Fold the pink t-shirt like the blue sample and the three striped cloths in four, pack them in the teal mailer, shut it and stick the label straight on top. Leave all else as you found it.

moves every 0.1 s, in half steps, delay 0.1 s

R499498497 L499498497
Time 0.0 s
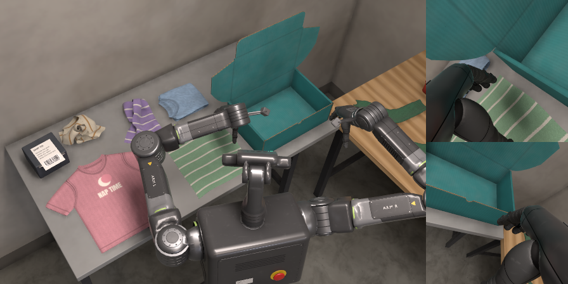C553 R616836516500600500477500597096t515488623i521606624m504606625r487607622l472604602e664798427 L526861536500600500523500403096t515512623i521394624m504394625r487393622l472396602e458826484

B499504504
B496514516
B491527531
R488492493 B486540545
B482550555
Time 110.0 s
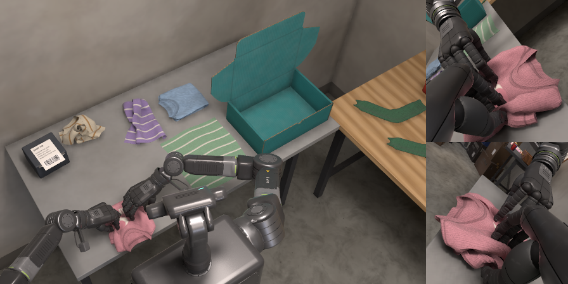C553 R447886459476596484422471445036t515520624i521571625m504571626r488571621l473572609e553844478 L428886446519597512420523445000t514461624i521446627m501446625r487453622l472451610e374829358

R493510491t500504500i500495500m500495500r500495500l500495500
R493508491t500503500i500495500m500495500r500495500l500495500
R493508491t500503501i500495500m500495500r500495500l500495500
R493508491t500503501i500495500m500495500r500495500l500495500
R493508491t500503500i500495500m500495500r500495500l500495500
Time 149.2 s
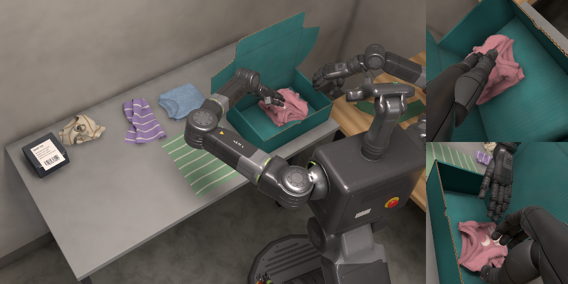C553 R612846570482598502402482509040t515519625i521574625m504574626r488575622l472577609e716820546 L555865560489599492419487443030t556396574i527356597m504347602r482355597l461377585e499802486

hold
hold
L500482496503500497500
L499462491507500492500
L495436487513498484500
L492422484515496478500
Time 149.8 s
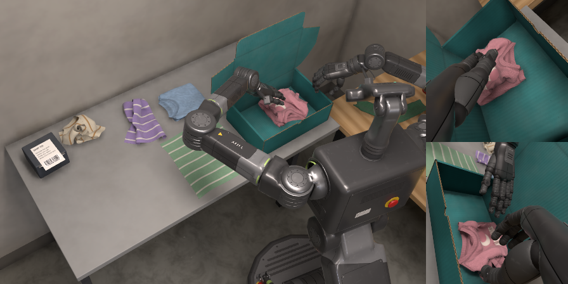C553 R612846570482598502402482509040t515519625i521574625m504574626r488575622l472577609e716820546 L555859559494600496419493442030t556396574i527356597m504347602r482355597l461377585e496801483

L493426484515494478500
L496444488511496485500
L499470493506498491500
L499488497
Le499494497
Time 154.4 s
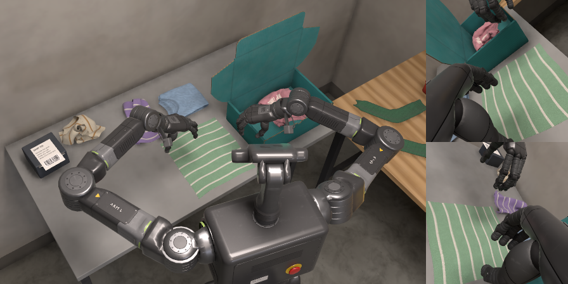C553 R541846517483599502402483511032t515524624i521571625m504572625r488571622l472573609e643821490 L482848509506600504417507444087t516505624i521406625m504401625r488401622l472400605e417800431

R456512465500478496500t501517496i500490498m500494499 L478514528t499488500i500513500m500512500r500512500l501510504
R446516457500474494500t500501500i500499500m499500500 L474518532500498500500t500487500i500512500m500512500r500512500l501508502
R444522453500472494500t499492502i500503501m500501501 L473524534t500487500i500512500m500512500r500512500l500511501
R442526452502472494500 L473526534t500489500i500505500m500512500r500512500l500512500
R442530451502470496500 L473532534502498501500t500490500i500505500m500511500r500511500l500511500
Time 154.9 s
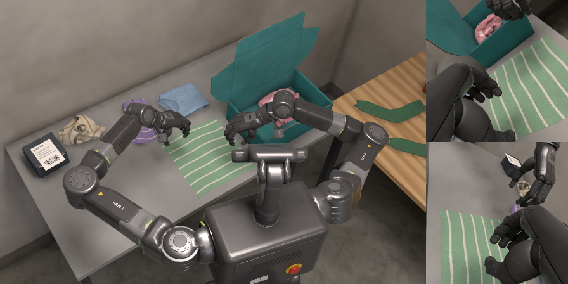C553 R527851507488599499401488489030t515525624i521570625m504571625r488571622l472573609e630825498 L476854518506600503418507444045t515484624i521427625m504422625r488422622l473419609e419805435

R444534451500472496500 L476532533t500498500i500503500m500501500r500506500l500508500
R445536454500472496500 L478534532t501483497i500513498m500503499r500503500e515516521
R445538456502472496500 L478534532t500498500i500501500m500503500
R445542456503472499500 L479540530t501493499i500503500m500504500
R444548453501472498500e433522510 L480544528t500505501i500495501
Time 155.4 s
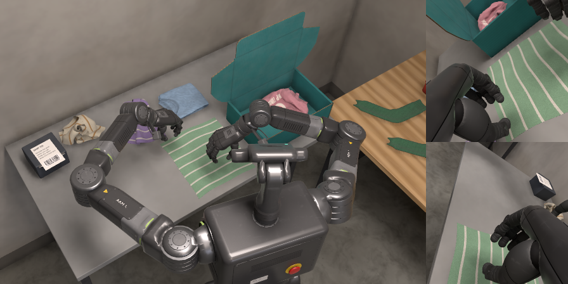C553 R514861497492600497406492466032t515523624i521570625m504571625r488571622l472573609e614831502 L470863527506600504418507443028t515474624i521433625m504429625r488429622l472427609e423810440

R442556451501470498500 L480550528
R440562452501470498500 L482554529
R446568457503474499500 L484558524
R457566463502478501500 L488554519
R475556477500486500500 L493548512
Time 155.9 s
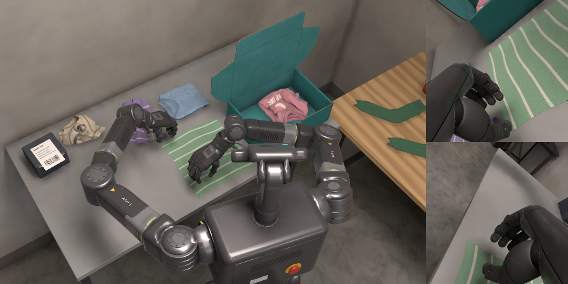C553 R500876486495600496417493445032t515523624i521570625m504571625r488571622l472573609e598838502 L466877533506600504418507443032t515477624i521430625m504430625r488429622l472427609e429818445

R487548488 L500542506
R498540495 L502538501e510516506
R502534496 L503532499
R501524498 L501526498
R500518500 L501518498
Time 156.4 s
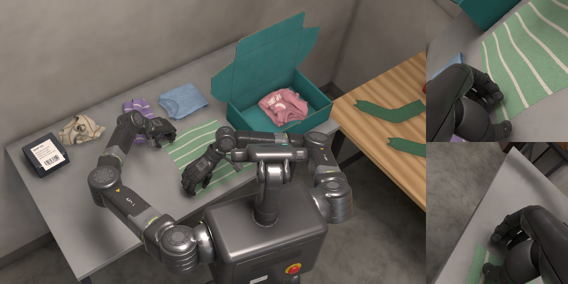C553 R498886485495600496418493443032t515523624i521570625m504571625r488571622l472573609e596843500 L466885534506600504418507443032t515477624i521430625m504430625r488429622l472427609e431823446

R501510498 L501510498
R503506499 L503506499
hold
hold
Rt501500500
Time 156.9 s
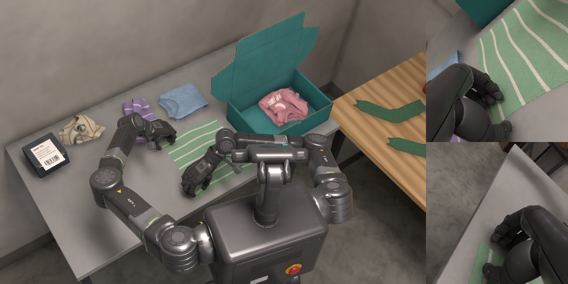C553 R498887485495600496418494443032t515523624i521570625m504571625r488571622l472573609e595844500 L466887534505600504418507443032t515477624i521430625m504430625r488429622l472427609e432824447

hold
Lt499500501
Rt500504500i500496500m500495500r500495500l500495500 Lt499496500i500505500m500505500r500505500l500505500
Lt499495500
Ri500495500m500495500r500495500l500495500 Lt499494500i500505500m500505500r500505500l500505500
Rt500503500i500495500m500494500r500495500l500495500 Li500505500m500505500r500505500l500505500
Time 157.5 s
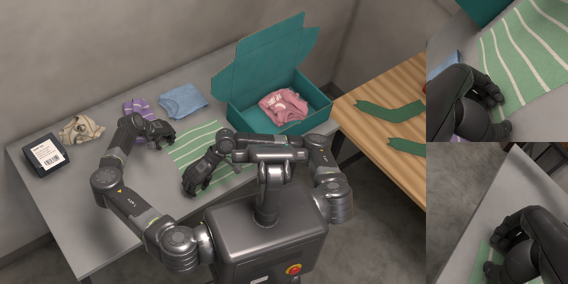C553 R498887485495600496418494443024t515527624i521565625m504565626r488565622l472567609e595844500 L465887534505600504418507443025t515475625i521436625m504435625r488434622l472433609e432823447

Rt500503500i500495500m500495500r500495500l500495500 Lt500494500i500505500m500505500r500505500l500505500
Rt500503500i500495500m500494499r500495500l500495500 Lt500493500i500505500m500505500r500505500l500505500
Rt500503500i500495500m500494499r500495500l500495500 Lt500493499i500505500m500505500r500505500l500506500
Rt500503500i500495500m500495500r500495500l500495500 Lt500492499i500505500m500505500r500505500l500506500
Rt500503500i500495500m500496500r500495500l500495500 Lt500493499i500506500m500505500r500505500l500506500
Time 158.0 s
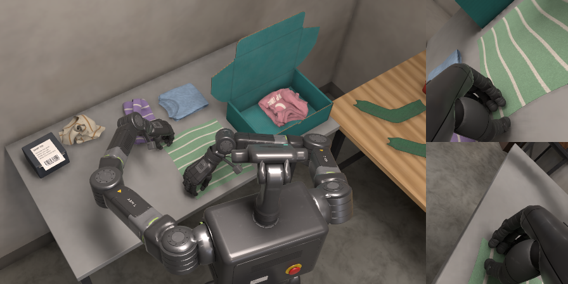C553 R498887485495600496418494443011t515531624i521557625m504556625r488557622l472559609e595844500 L465887534505600504418507443010t515468624i521444626m504443625r488443622l472442609e432823447

Rt500503500i500495500m500496500r500495500l500495500 Li500506500m500505500r500505500l500506500
Rt500503501i500495500m500495500r500495500l500495500 Lt500495500i500505500m500505500r500505500
Rt500503501i500494500r500495500l501495500 Lt500495500m500504500r500504500
Rt500504500i500494499m500495500r500494500l501495500 Lt500495500
Rt501506500i500495499m500495500r500495500l500495500 Lt500494500
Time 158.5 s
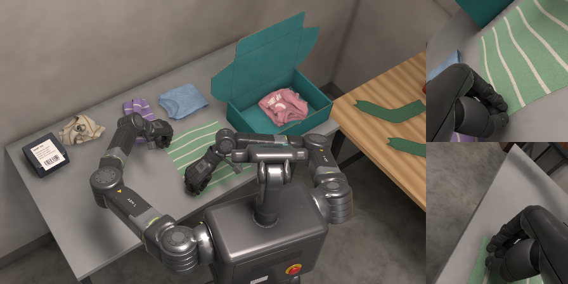C553 R498887485495600496418494443000t514536624i521549625m504549625r488549622l473551609e596844500 L465887534505600504418507443000t515463625i521449626m504449625r488449622l472447609e432824447

Rt501506500i500497499l500497500 Lt500494500
Rt501505500 Lt501488496i499508497m500503499r500504500l501504500
Rt500506500 Lt503473487i498518492m500509496
Rt500507499 Lt506461476i497526487m501512494
R503506497t500507499 Lt507459473i496528485m501512493
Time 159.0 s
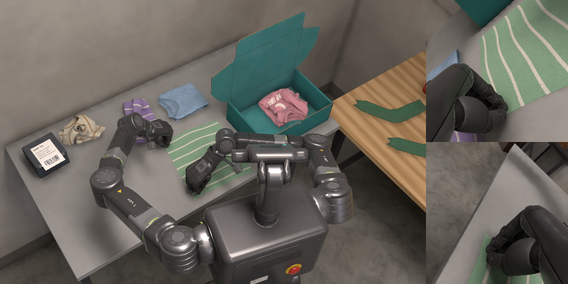C553 R498887485495600496418493443000t514540625i521550625m504548626r488547622l473549609e596844500 L466888534505600504418507443000t514455623i522451625m503454624r488452622l473451609e432824447

Ri500499499
Rt502514494i499493497m500495497 Lt508464476
Rt504529486i498484493m501491495
Rt507542474i497476488m502487492
Rt508542472i497473486m502487492 Lt508463475m501512494
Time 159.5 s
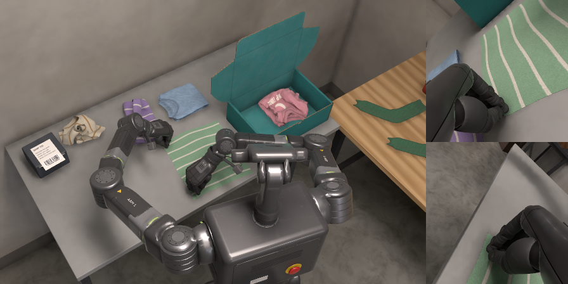C553 R498888485495600496418493443000t514547623i521551626m504546625r488547622l473549609e596844500 L466888534506600504418507443000t514453622i522453624m505453624r488453622l473451609e432824447

hold
hold
R501498498t508538474 L499496497
R500492496 L498490495
R495484491t508539474 L493482491
R491476485 L491474485
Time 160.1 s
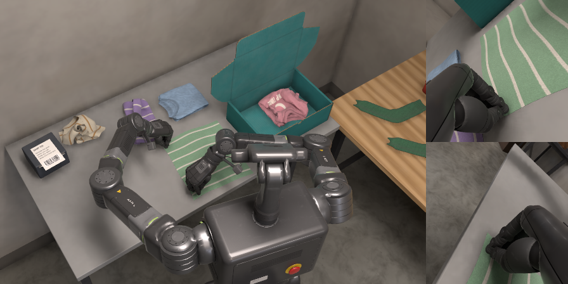C553 R498887485495600496418493443000t513548623i522549625m504547625r488547622l473549609e595844500 L465887534506600504418507443000t513452622i522454624m503454625r488453622l473451609e431823446

R484478481 L482476480
R476486475 L478484476
R467492469t502495502i499501500m500503500r500504500l500504500 L467492469t502506503i499496501m501496501r500497500l500496500
R461494464t501494502i500502501m500504501e457496500 L461496464t501507502i500495501m500496501
R453494461t500495501 L454496460t500506501i500498501m500496501
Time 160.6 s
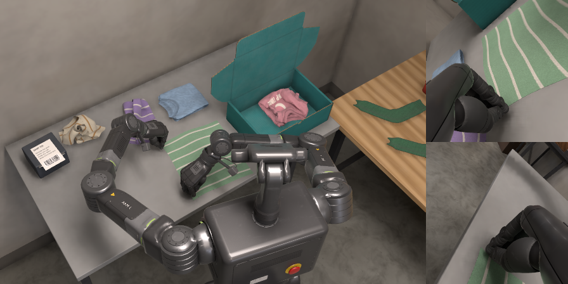C553 R492884479495600496418493443000t514546624i522552626m504548625r488549622l473551609e588843500 L459883529505600504418507443000t514454623i522449626m504452625r488451622l473449609e425822439

R449496460t500504497i500495498m499500500 L451496456t501491495i500508497m500501499e471492460
R445496456 L445496454t501492496i500507497m500501499e471494460
R445496456t500501499i500498499m500501500 L445496454t499500500i500502499m500499500e473494461
R450498458i500498500m500501500 L449498460i499501500
R458498466 L458498466
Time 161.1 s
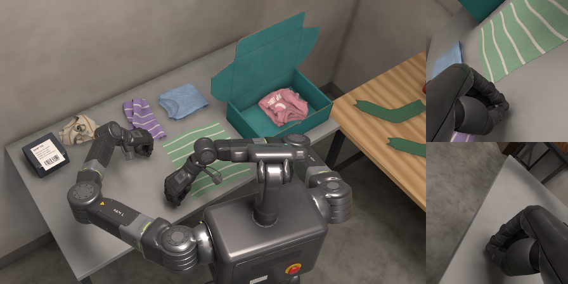C553 R478883469495600496418494443000t514545623i523552626m503550625r488551622l473553609e574843498 L446883518506600505418507443000t514455622i523448626m504450625r488450622l473447609e417820429

R471498475 L471498475
R483498484 L483496484
R492498493m501500500 L492496493
Rt500502499
hold
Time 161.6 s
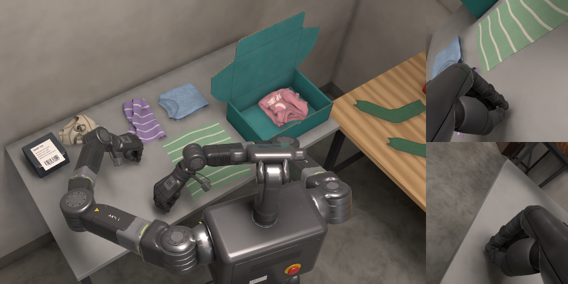C553 R472883465495600496418494443000t514544623i523552626m503550625r488551622l473553609e569843496 L440883514506600504418507443000t514456622i523448626m504450625r488450622l473447609e416820426

hold
Rm500499500
hold
L504498500
R504496500
L505496498
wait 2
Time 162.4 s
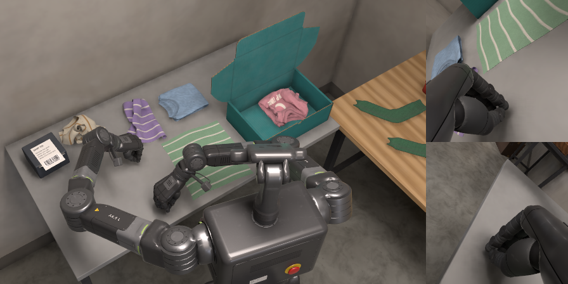C553 R473883465495600496418493443000t514544623i523552626m504550625r488551622l473553609e569843496 L440883514506600504418507443000t514456622i523448626m504450625r488450622l473447609e416820426

hold
R506496502t500499500i500499500m500502500r500502500l499502500 L507496503t500502500i500501500m499497501r499497500l499498500
R512494507t500487502i500511502m499513502r499513501l498510502 L512494507t499514502i501490502m499488502r499487501l497488502
R524490516t499473502i500522502m499523502r499523501l498520502 L524490514t499528502i501476502m499478502r499476501l499476501
R533488524t500470501i500528500m500525500r500525500l500523500 L537486521500502500500t500530501i500471500m500477500r500475500l501474499
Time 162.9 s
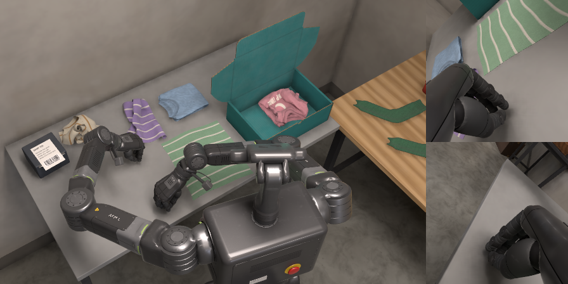C553 R475882467495600496418493443024t514526625i523564629m503567627r487568623l470568611e571843497 L443882516506600504418507443026t513475625i523435629m502434627r487432623l471429611e416820427

R544484535500502500500i499522499m501516498r501515499l501516499 L551482529i500478500m501485499r501485499
R552482543500504500500i499513497m501510498r501510499l501511498 L558480537500504500500t501509499i498487497m501488498r501491499l501491499e522490541
R557482545500504500500t501497500i499505498l501506499 L565482542i499495498
R561486546500504500500t501500500l501504499 L569484543500504500500t501500500i499499498m500496500
R562492549500504500500i499500499 L571492544500504500500i499501499m501499500
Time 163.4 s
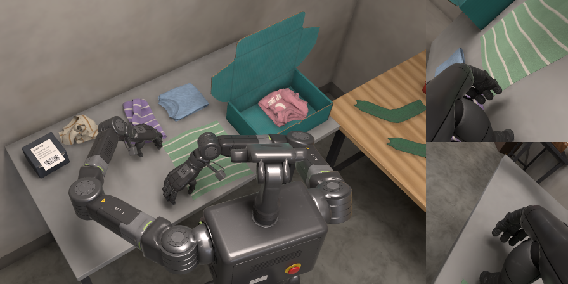C553 R487879477494600496417493445055t514511624i522582626m504581625r488582622l472583609e585841501 L456879524506600504417507445056t514489624i522418626m503418625r488419622l472416610e422819437

R562496549500504500500 L572494547500504500500t501499501
R565498552500504500500e566490508 L575498548502504501500e550500557
R567498553500506500500e569488505 L579498550502506501500e556500559
R567500553500506500500 L578498551502506501500e562502560
R564502550500506500500 L577500549500506500500e569506558
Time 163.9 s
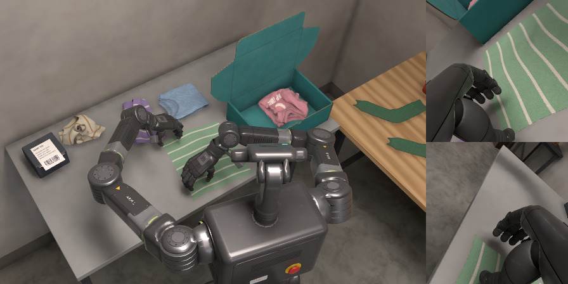C553 R504879491494600497414493449054t515512624i521581625m504581625r488582622l472584609e601839501 L476879538506600503414507449054t515488625i521419626m504418625r488419622l472416610e434819450

R559502546501506498500 L572502545500504500500e569504554
R554504542 L566504540502504501500
R546510536 L554510533
R535516530500502500500 L543516526
R523526518 L528526516500500500500
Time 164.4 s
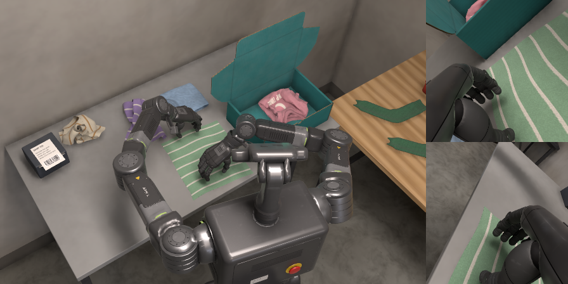C553 R515881499494600497413493451054t515512624i521581625m504581625r488582622l472584609e612838500 L489881546506600503413507452054t515488625i521419626m504418625r488419622l472416610e450821460

R513532510 L516530509
R506530502 L506528502
R500522500 L501520498
R499512497 L499512497
R499506497 L499504497
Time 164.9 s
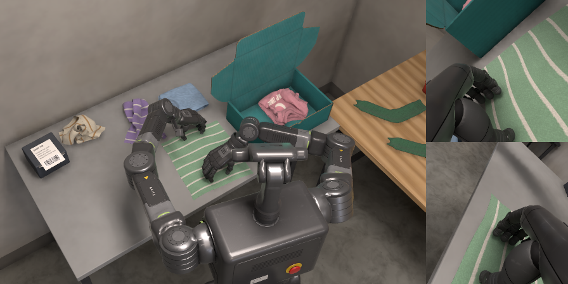C553 R516887501494600497413493452054t515512624i521582625m504581625r488582622l472584609e614841498 L491887547506600503413507452054t515488625i521419626m504418625r488419622l472416610e455825462

hold
L499504497
hold
hold
Rt500505500i500495500m500495500r500495500l500494500 Lt500495500i500505500m500505500r500505500l501503500
hold
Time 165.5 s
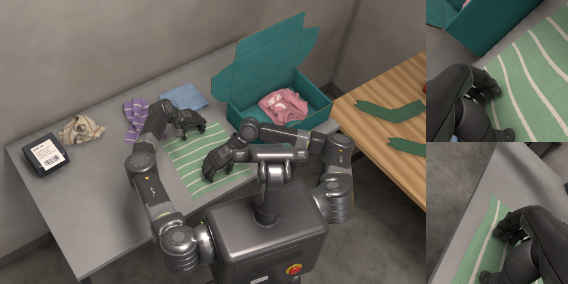C553 R517887501494600497413494452053t515512624i521580625m504580625r488581622l472582609e613841498 L491887547506600503413506451053t515487625i521420626m504419625r488420622l472416610e455825462

Rt500505500i500495500m500495500r500495500l500494500 Li500505500m500505500r500505500l500503500
Rt500505500i500495500m500495500r500495500l500494500 Lt500495500i500506500m500505500r500505500l500503500
Ri500495500m500495500r500495500l500494500 Li500506500m500505500r500506500
Rt501504500i500495500m500495500r500494500l500494500 Lt500496500i500506500m500505500r500506500l500503500
Rt501504500i500495500m500495500r500494500l500495500 Lt500495500i500506500m500505500r500506500l500503500
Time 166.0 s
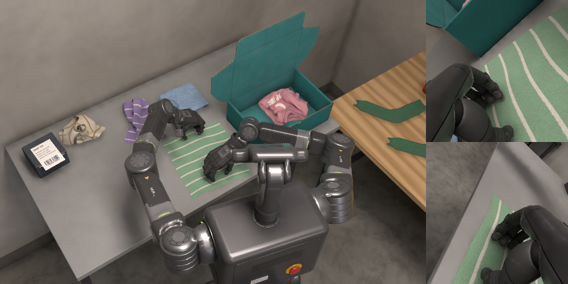C553 R517887501494600497413494452040t514517624i521572625m504571625r488572622l472572609e613841498 L491887547506600503413506451040t515483625i521429626m504428625r488429622l473421610e455825462

Rt501504500i500495500m500496500r500494500l500495500 Lt500495500i500506500m500505500r500506500
Rt500505500i500495500m500495500r500494500l500495500 Lt500495500i500506500m500505500r500506500l500503500
Ri500495500m500495500r500494500l500495500 Lt500494500i500506500m500505500r500506500l500503500
Rt500505500i500495500m500495500r500494500l500495500 Lt500494500i500506500m500505500r500506500l500503500
Rt500505500i500495500m500495500r500494500l500495500 Lt501494500i500506500m499505500r500506500l500504500
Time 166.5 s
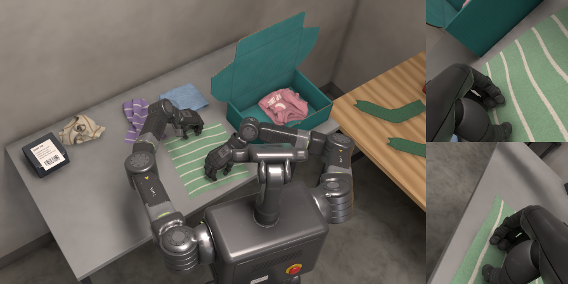C553 R517887501494600497413494452026t515522624i521563625m504563625r488562622l472563609e613841498 L491887547506600503413506451023t514476625i521440626m504437625r488439622l472426610e455825462

Ri500495500m500495500r500494500l500495500 Lt501494500i500507500m499505500r500506500
Rt500505500i500495500m500495500r500494500l500495500 Lt501494500i500507500m500505500r500506500l500504500
Rt500505500i500494500m500495500r500494500l500495500 Lt500494500i500507500m500505500r500506499l500505500
Rt501505500i500494500m500495500r500494499l500495500 Lt500494500i500507499m500505500r500506499l500505500
Rt501505500i500494500m500495500r500494499l500495500 Lt500494500i500507498m500505500r500505500l500506499
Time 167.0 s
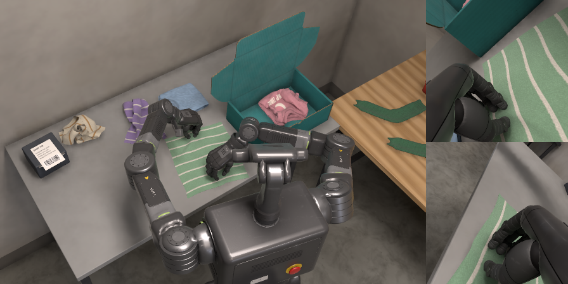C553 R517887501494600497413494452012t514528624i521556626m504556625r488553622l472556609e613841498 L491887547506600503413507451008t515469625i521449626m504444625r488448621l472433610e455825462

Rt501505500i500494499m500495500r500495500l500495500 Lt500493500m500505500r500504500l500506499
Rt500505500i500494499m500495500r500496500l500495500 Lt500493499m500505500r500504500l500506500
Rt500505500i500495499m500495500 Lt500492499m500506500l500505500
Rt500505500m500495500 Lt501492499r500501500l501505500
Rt500505500 Lt501492499m500504499l501505500
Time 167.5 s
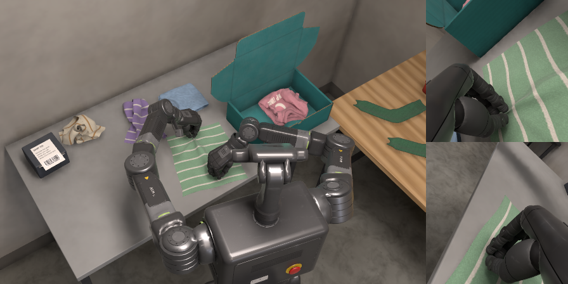C553 R517887501494600497413493452000t515535624i521548625m504548626r488547621l472550609e613841498 L491887547506600503413507452000t514464625i521452625m504451626r488453622l472442609e455825462

Rt500505501 Lt501488496i499504498m501503498l500508500
Rt500505501 Lt504471487i498515493m501508495l500508500
Rt500506500 Lt506456475i497523488m502513493
Rt500509499 Lt508453471i497526486m501514493
Ri500499500 Lm502513493
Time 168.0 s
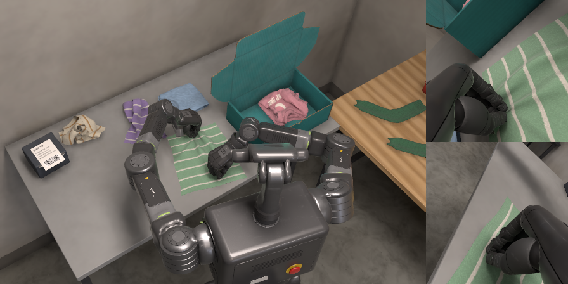C553 R517887501494600497413493452000t514539626i521549625m504547626r488547621l472549609e613841498 L491887547506600504413507452000t514458624i521451625m503452625r488453622l472451609e455825462

Rt503521492i499489496m501495497 Li497526485
Rt505536480i498480490m502490494
Rt508546469i496473485m502486491 Li496526485
Rt508544471m503487492
Rt509539473
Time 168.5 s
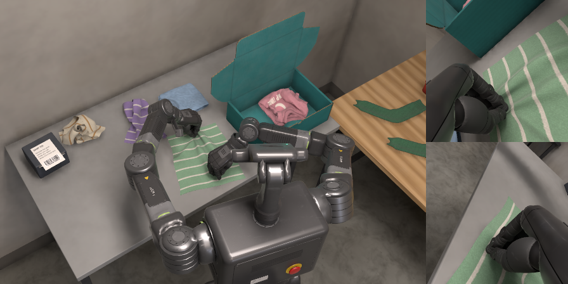C553 R516887501494600497413493452000t513549623i522549625m503546625r488547621l472549609e613841498 L491887547506600504413507452000t514458624i522451625m504452626r488453622l472451609e455825462

hold
hold
R499500497t508538474
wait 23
R499498497
R499496497t506529481i497483491m502494495r499505501l499504501
R499492497t503499498i499504500m500512501r498519502l497516503
R498486499501500498500t502471502i499527501m500531501r499530502l499529501
R496482498501502498500t501465503i500526500m500533502r500529500l502528499
R494482498t500468502i499520499m500521499r502516498
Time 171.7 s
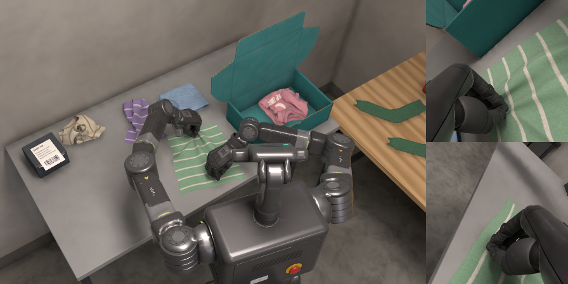C553 R516886501495600497412494452030t515527624i521570626m504574627r486576624l471576611e613840499 L491887547506600504413507452000t514458624i522451625m504452626r488453622l472451609e455825462

R492486499503504499500i500512499m500509499r501507498l502509498
R490490498503506497500m500503499
R486494497502510496500i500504500
R484498498501512498500
R480498496501514498500
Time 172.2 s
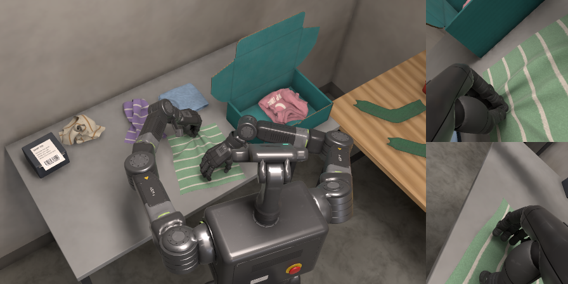C553 R514884501497600498409496458056t515511624i521582625m504583625r487583622l473585609e611839499 L491887547506600504413507452000t514458624i522451625m504452626r488453622l472451609e455825462

R478498495501514498500
R481496494501514498500
R484498496500512500500
R491500496
R497504497
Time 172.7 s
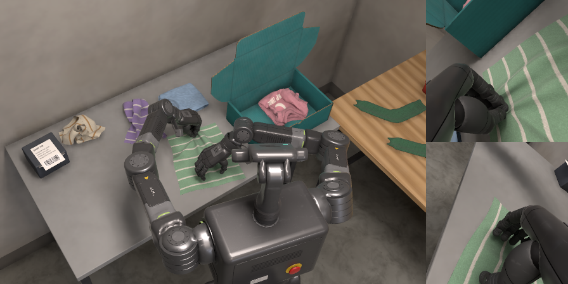C553 R510884500497600499406497467056t515511624i521582625m504583625r487583622l473585609e609840500 L491887547506600504413507452000t514458624i522451625m504452626r488453622l472451609e455825462

R499510497
R499514497
R499516497
R499514497e500500500
R500510500
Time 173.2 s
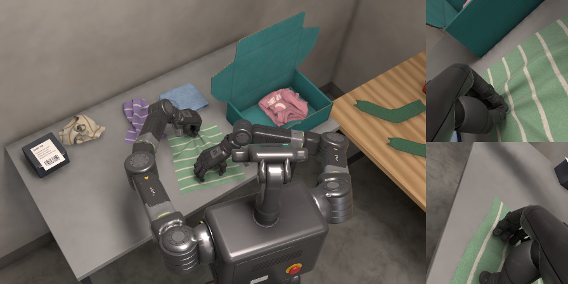C553 R509887500497600499406497467056t515511624i521582625m504583625r487583622l473585609e609841499 L491887547506600504413507452000t514458624i522451625m504452626r488453622l472451609e455825462

R500506500
R501506498501502498500
R501506498
R501506498500500500500
hold
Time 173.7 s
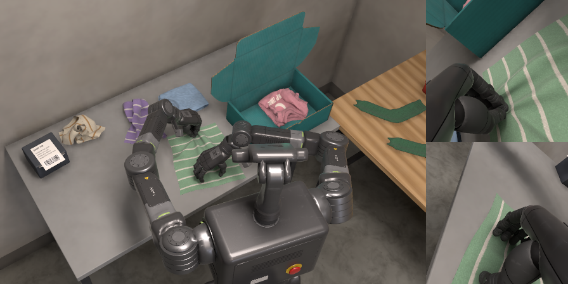C553 R509887500498600500405498468056t515511624i521582625m504583625r487583622l473585609e608840500 L491887547506600504413507452000t514458624i522451625m504452626r488453622l472451609e455825462

hold
Rt500506500i500495500m500495500r500495500l500495500
hold
Ri500495500m500495500r500495500l500495500
Rt500505500i500495500m500495500r500495500l500495500
Rt500505500i500495500m500495500r500495500l500495500
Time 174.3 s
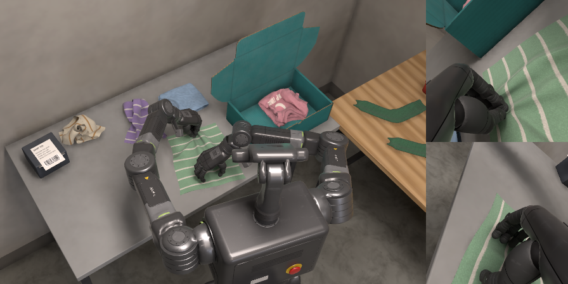C553 R509887500498600500405498468046t515514624i521575625m504575625r487575622l473578609e608840500 L491887547506600504413507452000t514458624i522451625m504452626r488453622l472451609e455825462

Ri500495500m500495500r500495500l500495500
Rt500505500i500495500m500495500r500495500l500495500
Rt500505500i500495500m500495500r500495500l500495500
R501504498t500505500i500494500m500495500r500495500l500495500
Rt500505500i500495500m500495500r500495500l500495500
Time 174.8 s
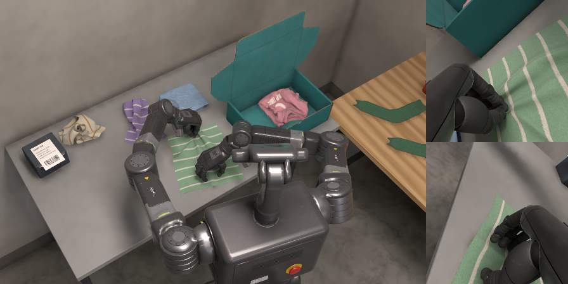C553 R509887500498600500405498468036t514517624i521567626m504568625r487568622l473570609e608840500 L491887547506600504413507452000t514458624i522451625m504452626r488453622l472451609e455825462

Rt501506500i500494500m500495500r500495500l500495500
Ri500494500m500495500r500495500l500495500
Rt500506500i500494500m500495500r500495500l500495500
Rt500505500i500494500m500495500r500495500l500495500
Rt500506500i500494500m500495500r500495500l500495500
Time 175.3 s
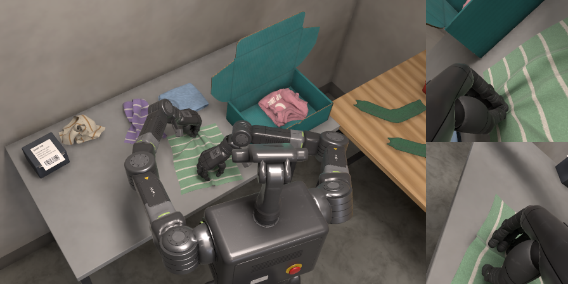C553 R509887500498600500405498467022t515522624i521558626m504560625r487560622l473562609e608840500 L491887547506600504413507452000t514458624i522451625m504452626r488453622l472451609e455825462

Rt500506500i500494500m500495500r500495500l500495500
Rt500506500i500493500m500495500r500495500l500495500
Rt500506500i500493499m500494500r500494500l500495500
Rt501507500i500494499m500494500r500494500l500495500
R501506498t501507500m500494500r500494500l500495500
